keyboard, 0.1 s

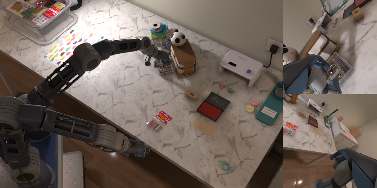R -86 1251 639, 0 100 0, 99 0 13, 43, tips 13 1 99, 13 77 100, 5 37 63, -9 34 56. L 36 1443 1258, 0 100 0, -98 0 -20, 23, tips 13 -14 91, 14 -62 91, 5 -37 61, -8 -34 55. Camera 1465, -4 80 60, 100 6 0

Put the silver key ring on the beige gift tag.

L> a1 r2 x15 thumb 1 -1 -1 ring 0 0 -1
